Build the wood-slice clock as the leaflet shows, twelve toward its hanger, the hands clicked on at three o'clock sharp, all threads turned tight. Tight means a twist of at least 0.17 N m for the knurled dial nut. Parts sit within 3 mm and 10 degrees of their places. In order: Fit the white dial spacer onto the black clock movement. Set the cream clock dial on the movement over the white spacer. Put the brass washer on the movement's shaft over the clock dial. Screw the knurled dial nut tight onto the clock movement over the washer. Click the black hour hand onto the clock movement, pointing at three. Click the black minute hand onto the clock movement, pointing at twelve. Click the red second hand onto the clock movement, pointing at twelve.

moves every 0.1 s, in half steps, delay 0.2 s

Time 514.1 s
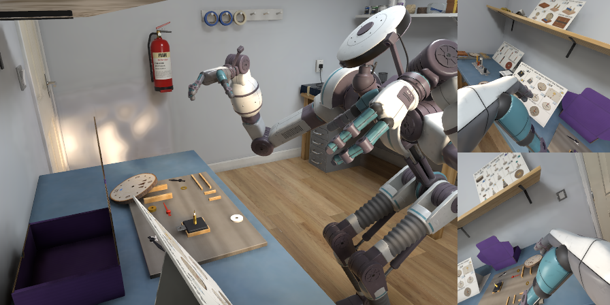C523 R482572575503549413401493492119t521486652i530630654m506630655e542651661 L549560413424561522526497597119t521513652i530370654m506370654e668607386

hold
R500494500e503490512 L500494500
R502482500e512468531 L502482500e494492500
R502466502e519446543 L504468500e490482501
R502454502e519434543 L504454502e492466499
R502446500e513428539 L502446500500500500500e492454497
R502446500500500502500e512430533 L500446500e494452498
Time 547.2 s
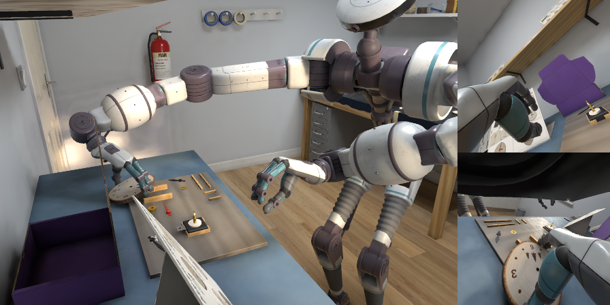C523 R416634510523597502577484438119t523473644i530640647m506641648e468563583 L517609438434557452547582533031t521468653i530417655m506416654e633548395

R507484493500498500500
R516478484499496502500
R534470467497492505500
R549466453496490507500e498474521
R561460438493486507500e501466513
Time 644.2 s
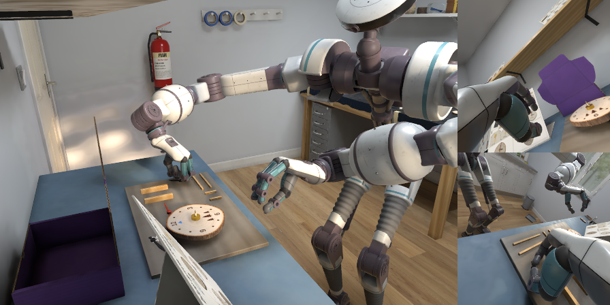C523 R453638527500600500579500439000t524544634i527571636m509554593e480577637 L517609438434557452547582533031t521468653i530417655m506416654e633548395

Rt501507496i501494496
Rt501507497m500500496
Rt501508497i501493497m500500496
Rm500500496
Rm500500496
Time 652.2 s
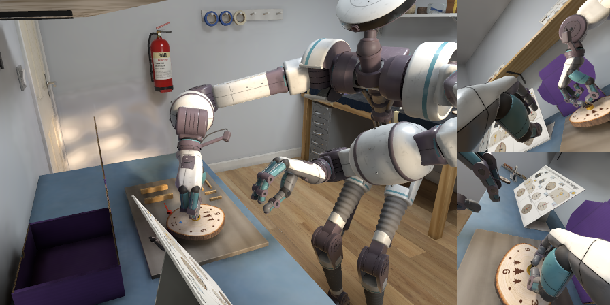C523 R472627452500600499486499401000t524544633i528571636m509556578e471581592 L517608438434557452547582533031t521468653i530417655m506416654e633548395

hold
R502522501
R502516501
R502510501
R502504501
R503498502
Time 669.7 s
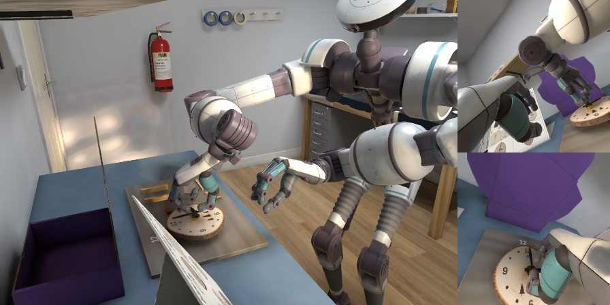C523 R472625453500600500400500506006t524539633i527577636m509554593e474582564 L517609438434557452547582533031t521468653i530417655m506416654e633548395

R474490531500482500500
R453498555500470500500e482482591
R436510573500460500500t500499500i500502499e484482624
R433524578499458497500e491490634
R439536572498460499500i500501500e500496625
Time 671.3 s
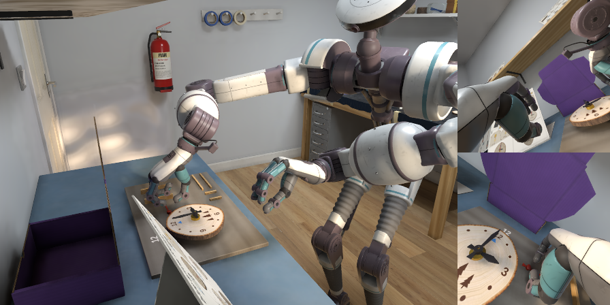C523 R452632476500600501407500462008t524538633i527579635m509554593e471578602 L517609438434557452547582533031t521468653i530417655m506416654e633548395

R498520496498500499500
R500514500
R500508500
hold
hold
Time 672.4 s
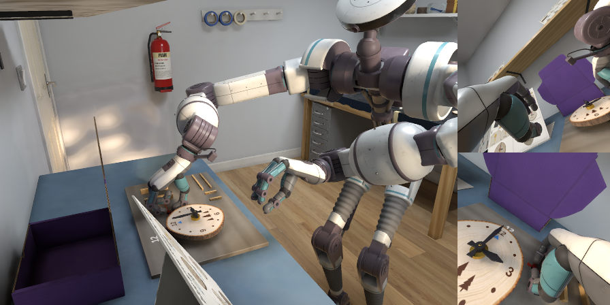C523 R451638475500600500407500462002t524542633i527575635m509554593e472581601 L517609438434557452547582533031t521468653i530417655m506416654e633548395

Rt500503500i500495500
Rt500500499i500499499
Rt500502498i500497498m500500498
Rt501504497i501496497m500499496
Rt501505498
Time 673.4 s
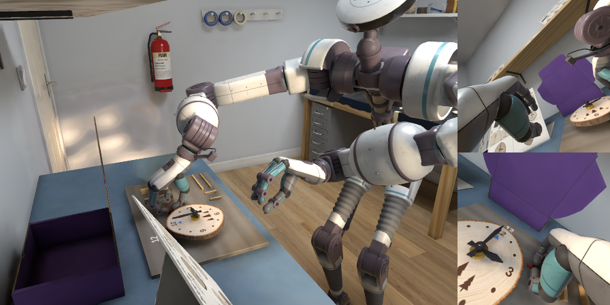C523 R451638475500600500407500462000t524543633i527570635m509554587e472581601 L517609438434557452547582533031t521468653i530417655m506416654e633548395

R500498500m500500496
R500494500
R500488500500498500500
R502480497500494500500t500506497m500501498
R508466491500482500500e496476507
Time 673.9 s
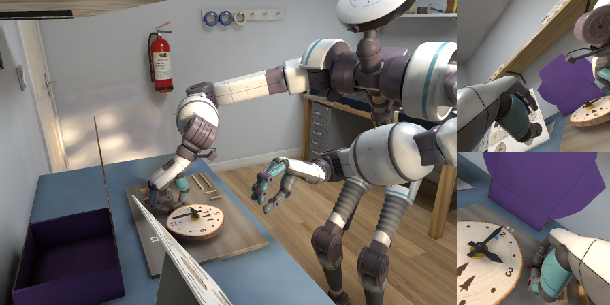C523 R451637475500600500407500462000t524543633i527570635m509554581e471581601 L517609438434557452547582533031t521468653i530417655m506416654e633548395

R517452485500468500500
R527442475500450500500
R535442466500432500500
R540454459500420500500e497476505
R542472456500414500500e496482495
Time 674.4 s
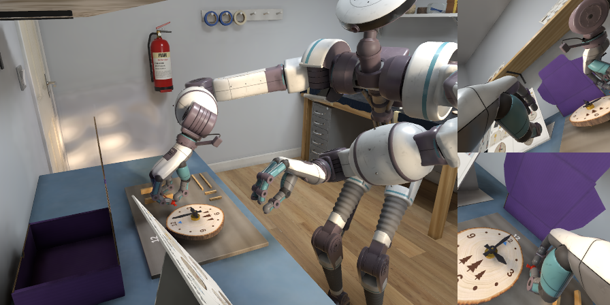C523 R454628472500600500416500446000t524543633i527570635m509555579e471576603 L517609438434557452547582533031t521468653i530417655m506416654e633548395

R542488456499412497500e495480482
R541498458499416497500e496488471
R538498458498422499500e497502457
R537504460499424497500e499516444
R530506467499438497500e500516450
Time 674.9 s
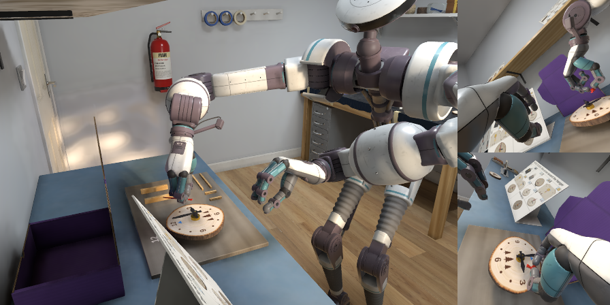C523 R466620459499600501485501401000t524543633i527570635m509555579e469570599 L517609438434557452547582533031t521468653i530417655m506416654e633548395

R520508477499458497500e501512462
R511508491499478497500
R505508496
hold
R500504500
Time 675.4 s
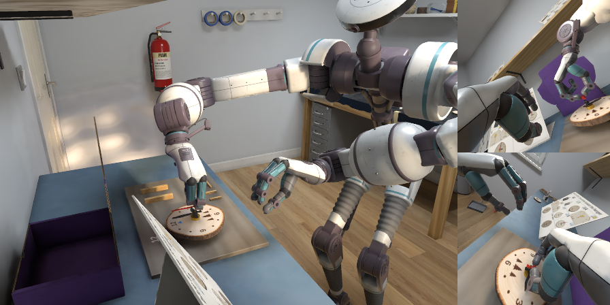C523 R473621452499600500533500406000t524543633i527570635m509555579e469573588 L517609438434557452547582533031t521468653i530417655m506416654e633548395

hold
hold
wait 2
R498500499
R497502498
R497502498
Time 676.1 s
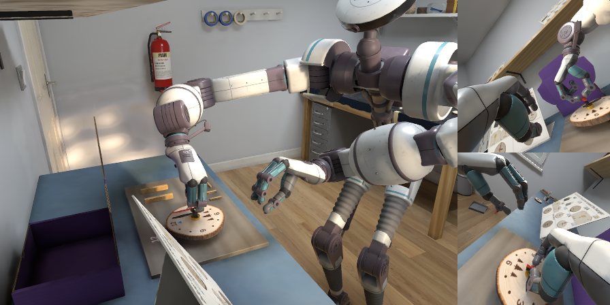C523 R473622452500600500533500406000t524543633i527570635m509555579e469574588 L517609438434557452547582533031t521468653i530417655m506416654e633548395

R497502498
R498504499500502500500
R500506500
R500506500
hold
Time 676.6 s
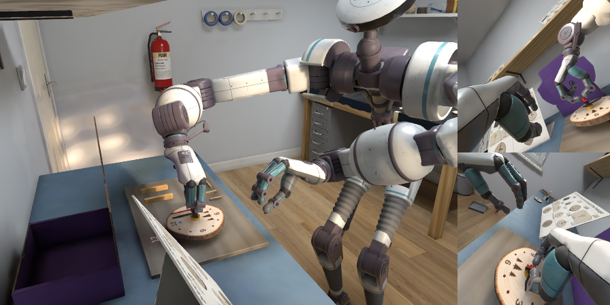C523 R473622451500600500533500405000t524543633i527570635m509555579e470574587 L517609438434557452547582533031t521468653i530417655m506416654e633548395

R500504500
hold
hold
hold
R498500499
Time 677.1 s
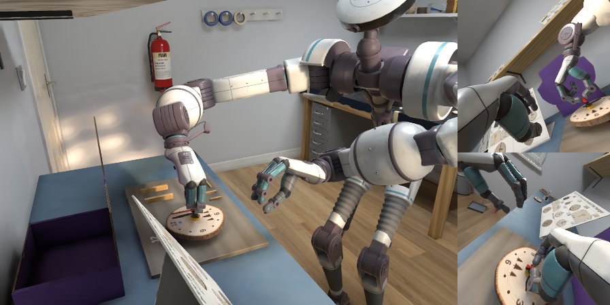C523 R473623451500600500532500405000t524543633i527570635m509555579e470574587 L517609438434557452547582533031t521468653i530417655m506416654e633548395

R498498499
hold
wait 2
R499502502
R499504502
R500506500
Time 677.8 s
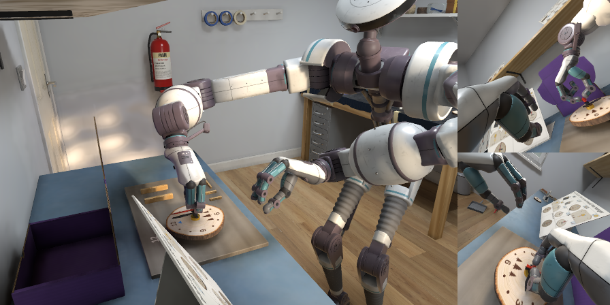C523 R472623451500600500532500405000t524543633i527570635m509555579e470574587 L517609438434557452547582533031t521468653i530417655m506416654e633548395

hold
hold
R500504500
R500500500
hold
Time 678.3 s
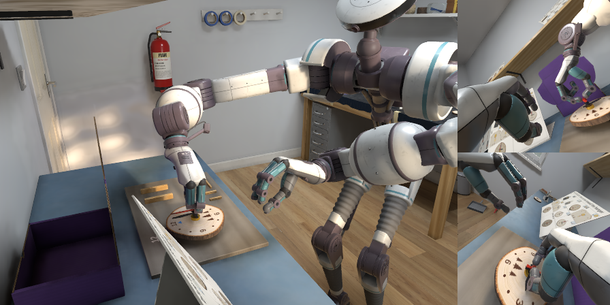C523 R472623451500600500532500405000t524543633i527570635m509555579e470574587 L517609438434557452547582533031t521468653i530417655m506416654e633548395

R500498500
hold
R500500500
R500504500
hold
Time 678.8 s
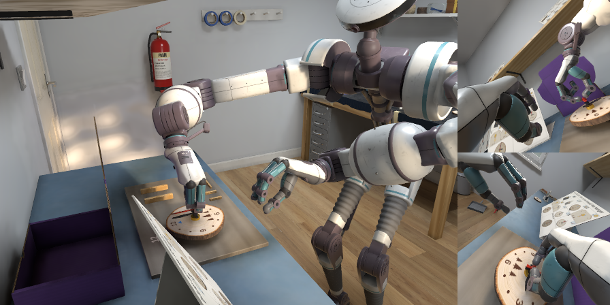C523 R472623451500600500532500405000t524543633i527570635m509555579e470574587 L517609438434557452547582533031t521468653i530417655m506416654e633548395

R500504500
R498506499
hold
R500506500
hold
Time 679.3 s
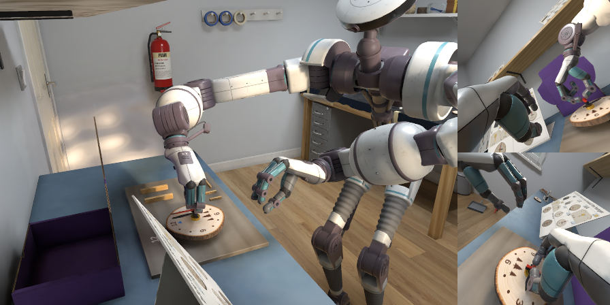C523 R472623451500600500532500405000t524543633i527570635m509555579e470575587 L517609438434557452547582533031t521468653i530417655m506416654e633548395

hold
R500504500
R500502500
R498500499
R500498500
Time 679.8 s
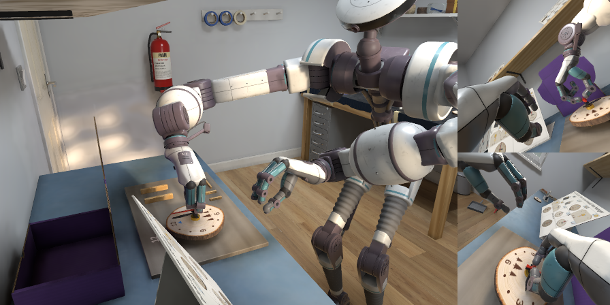C523 R472623451500600500532500405000t524543633i527570635m509555579e470575587 L517609438434557452547582533031t521468653i530417655m506416654e633548395

R500498500
R500500500
R500502500
R500504500
R500504500
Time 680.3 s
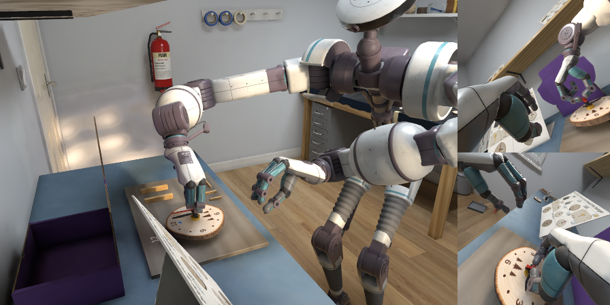C523 R472623451500600500532500405000t524543633i527570635m509555579e470575587 L517609438434557452547582533031t521468653i530417655m506416654e633548395

R500506500
hold
hold
R500504500
R500500500500502500500
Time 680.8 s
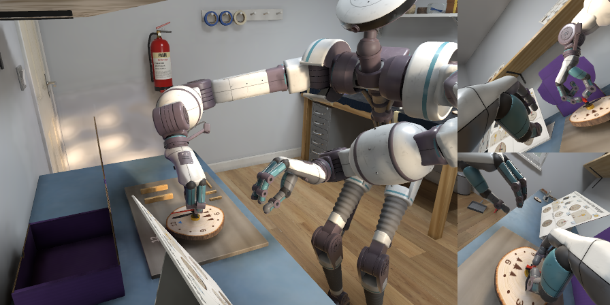C523 R472623451500600500532500405000t524543633i527570635m509555579e470575587 L517609438434557452547582533031t521468653i530417655m506416654e633548395

hold
R500498500500504500500
hold
R500500500500502500500
R500504500500502500500
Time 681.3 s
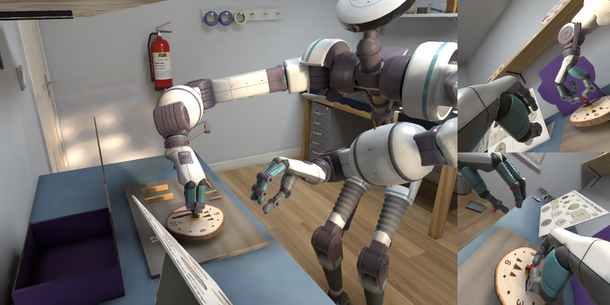C523 R472623451500600500530500405000t524543633i527570635m509555579e470575588 L517609438434557452547582533031t521468653i530417655m506416654e633548395

R500506500
hold
R500506500
hold
hold
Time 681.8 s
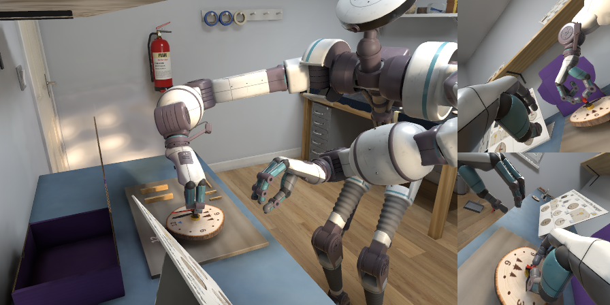C523 R472623451500600500529500404000t524543633i527570635m509555579e470575588 L517609438434557452547582533031t521468653i530417655m506416654e633548395

R500504500
R500502500
R500500500
R500498500
R500498500500502500500
R500500500
R500502500
R500504500
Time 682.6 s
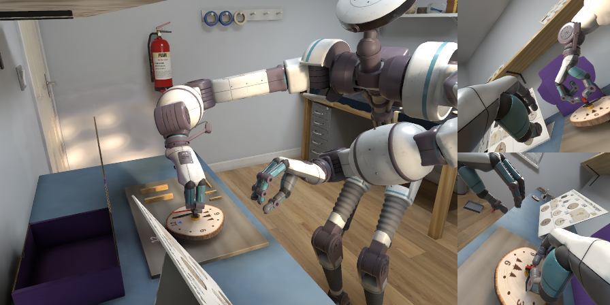C523 R472623451500600500529500404000t524543633i527570635m509555579e470575588 L517609438434557452547582533031t521468653i530417655m506416654e633548395

R500506500
hold
hold
R500504500
R500502500503500499500
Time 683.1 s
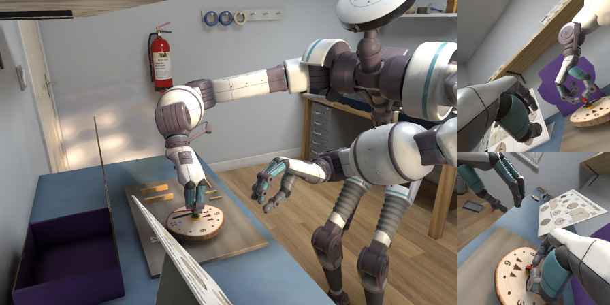C523 R472623451500600499528500404000t524543633i527570635m509555579e470575588 L517609438434557452547582533031t521468653i530417655m506416654e633548395

R497500501504502498500
R498500499503502495500e499492494
R498500499504500493500
R496500499506500492500
R498500499504500493500
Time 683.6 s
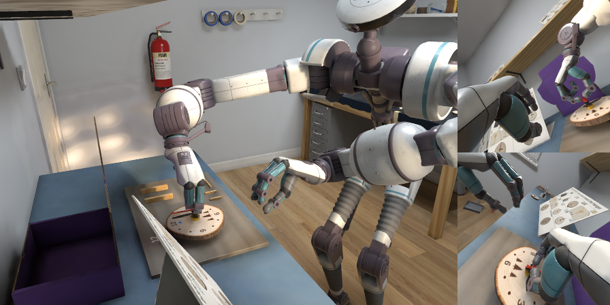C523 R472623451502600502527501404000t524543633i527570635m509555579e470574587 L517609438434557452547582533031t521468653i530417655m506416654e633548395

R498500499503500495500
hold
hold
hold
hold
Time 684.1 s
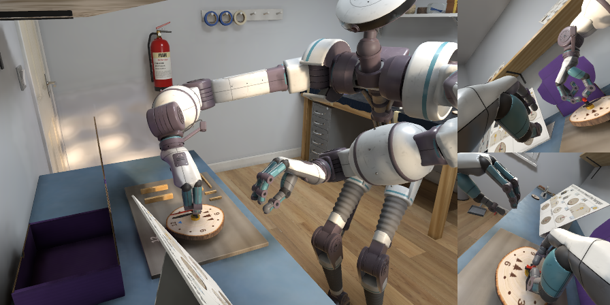C523 R472623451507600505528503404000t524543633i527570635m509555579e470574585 L517609438434557452547582533031t521468653i530417655m506416654e633548395

hold
R500502500
hold
R500504500
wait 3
R500506500
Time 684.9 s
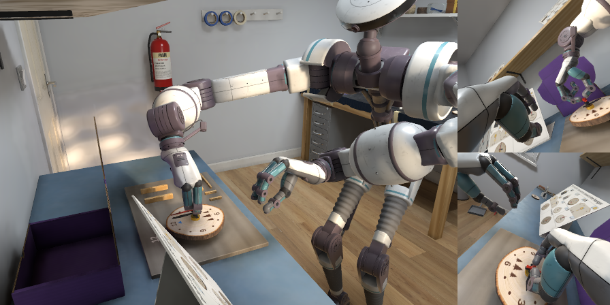C523 R472623451507600505528503404000t524543633i527570635m509555579e470574585 L517609438434557452547582533031t521468653i530417655m506416654e633548395

hold
hold
R500504500
R500502500t502506497i501495498m500501499
R501502498
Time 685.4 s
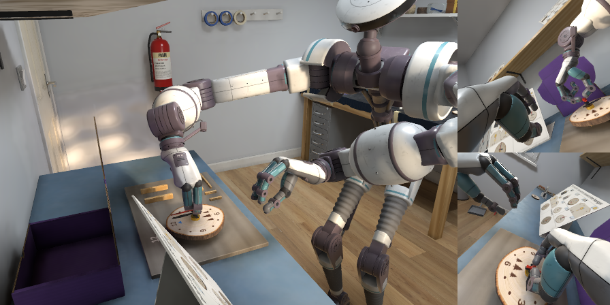C523 R472623451507600505528503404000t524543633i527570635m509555579e470574585 L517609438434557452547582533031t521468653i530417655m506416654e633548395

hold
hold
hold
R502502501
hold
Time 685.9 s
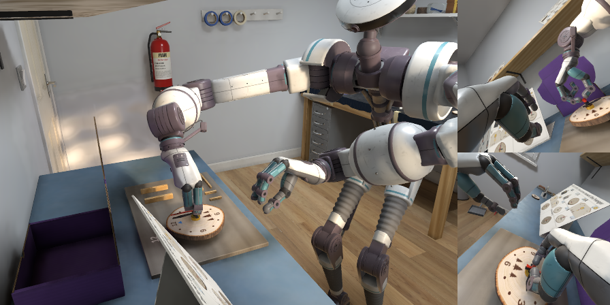C523 R472623451507600505528503404000t525543633i527570636m509556578e470574585 L517609438434557452547582533031t521468653i530417655m506416654e633548395

R500502500
hold
hold
R500502500499498502500
R502502501498496503500
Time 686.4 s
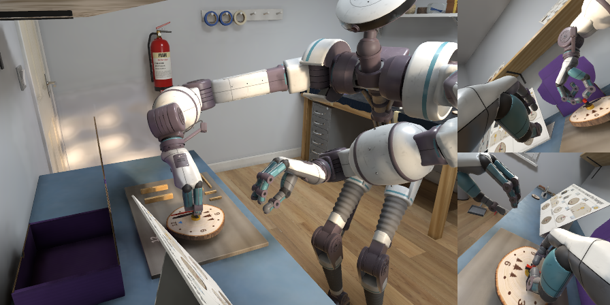C523 R472624451507600505528503404000t525543633i527570636m509556578e470574585 L517609438434557452547582533031t521468653i530417655m506416654e633548395

R502504501497496505500
R502508501
R500514500499498502500
R500518500
R500522500
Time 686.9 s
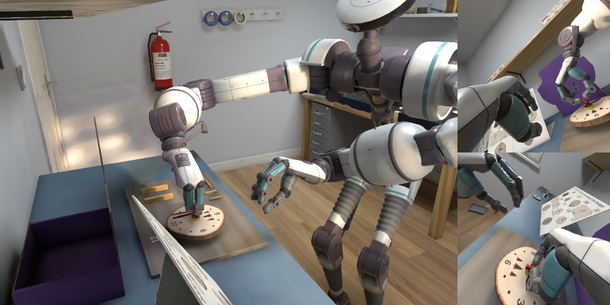C523 R472624451504600503530502405000t525543633i527570636m509556578e470575585 L517609438434557452547582533031t521468653i530417655m506416654e633548395

R500522500
hold
hold
R501514503
R502508501
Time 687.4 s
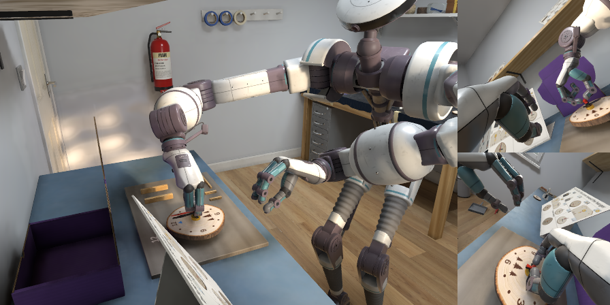C523 R472624451504600503530501405000t525542632i527570635m509556578e470575585 L518608438434557452547582533031t521468653i530417655m506416654e633548395

R500504500
R500498500
hold
R500498500
hold
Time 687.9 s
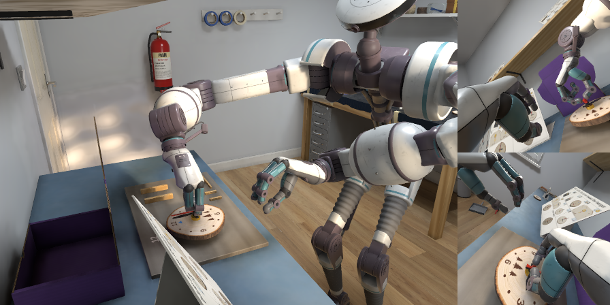C523 R472624451504600503531502405000t525543633i527570636m509556578e470575585 L517609438434557452547582533031t521468653i530417655m506416654e633548395

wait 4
R502500501t500505499i501496498
Rt500502499i500498499
Rt500499500i500501500
hold
Rt500498500i500501500
Rt500498500i500502500m500500501
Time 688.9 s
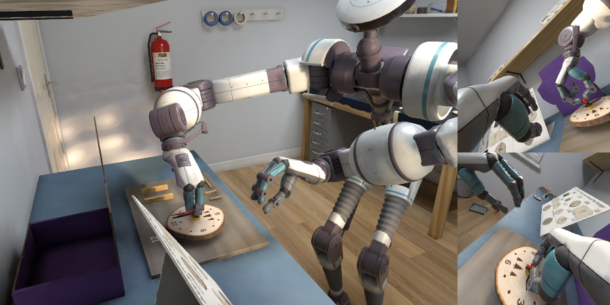C523 R472624451504600503531502405000t524543633i527571636m509556578e470575586 L517609438434557452547582533031t521468653i530417655m506416654e633548395

Rt500495500i499507500m500499506
Rt500495500i499507499m500498509
Rt500497500m500498509
Ri500502500m500500507
Rt500501500m500501505
Rm500501504
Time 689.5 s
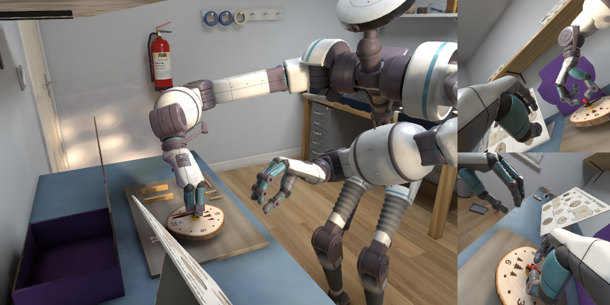C523 R472624451504600503531502405008t524537633i526578635m509554587e470575586 L517609438434557452547582533031t521468653i530417655m506416654e633548395

hold
R500494500
R500488500
R500480500
R499474502e497484501
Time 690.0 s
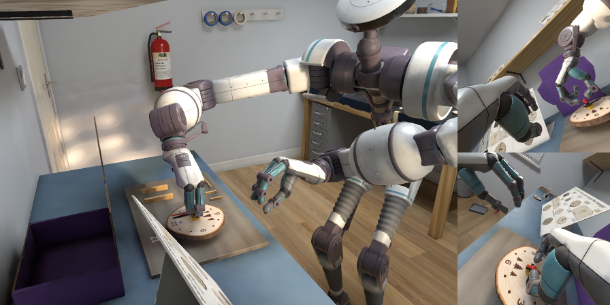C523 R472624451504600503531502405008t524538633i526579635m509554593e470575586 L517609438434557452547582533031t521468653i530417655m506416654e633548395

R499464512498500499500e495478514
R499458526496500499500
R498456549491500499500
R497456568486500495500
R495460583476500493500
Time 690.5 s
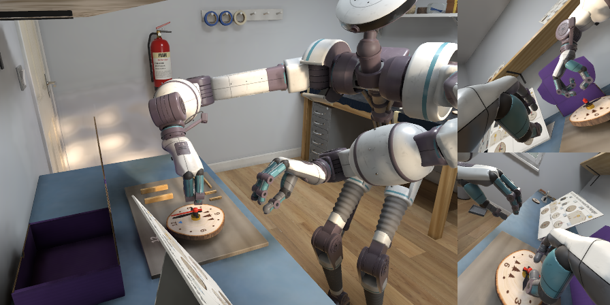C523 R472616454504600502531500405008t524538633i526579635m509554593e469571589 L517609438434557452547582533031t521468653i530417655m506416654e633548395

R495462590465500491500
R494462595460502488500e535512649
R495462593456500487500e542504644
R496464589456500487500
R497470580458500486500
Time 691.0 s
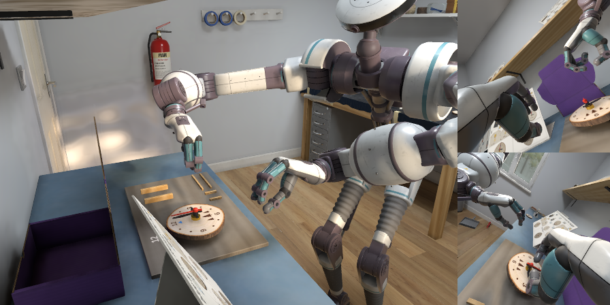C523 R471604475509597476529474408008t524538633i526579635m509554593e474572621 L517609438433557452547582533031t521468653i530417655m506416654e633548395

R494478559468500490500
R494488537480500494500
R497496515491500496500
R499500502
hold
